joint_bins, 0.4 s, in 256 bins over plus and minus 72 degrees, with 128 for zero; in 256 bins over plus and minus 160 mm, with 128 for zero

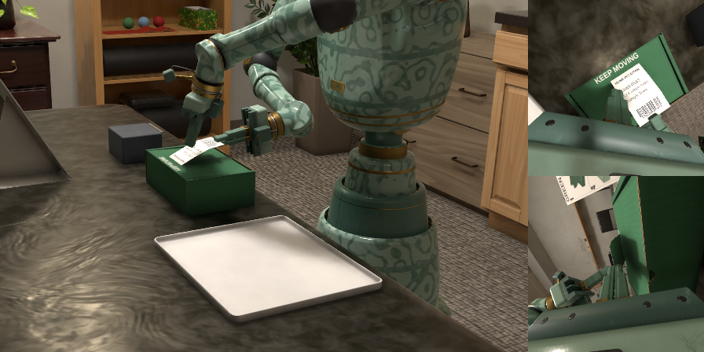R joints 35 15 -90 92 -25 -99 42, 458 -24 795, 99 -1 -15, -15 1 -99, 0. L joints 89 15 -110 77 98 -57 36, 549 14 815, 17 -26 -95, -71 -70 7, 0. Torso joints 309. Base. Camera 1227 1575 1294, -46 -83 -31, -88 48 3

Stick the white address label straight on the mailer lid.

128 127 129 127 134 131 125 0 121 117 128 114 126 131 126 0 128 128 128 128
